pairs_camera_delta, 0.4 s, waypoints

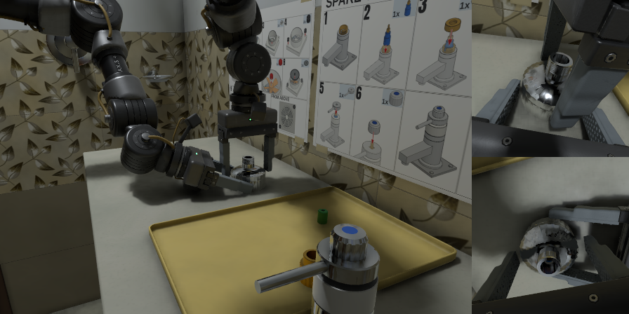R 24 23 682, 1 95 30, -91 13 -39, 85. L 12 47 686, 92 29 27, 19 29 -94, 77. Camera 264, -1 -95 -30

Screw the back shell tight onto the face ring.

R: position x=+1 y=+1 z=+1 rotation rx=+0.0 ry=+0.1 rz=+0.1 grip=-38 | L: position x=+0 y=+6 z=+2 rotation rx=-0.2 ry=-0.3 rz=+0.6 grip=-15
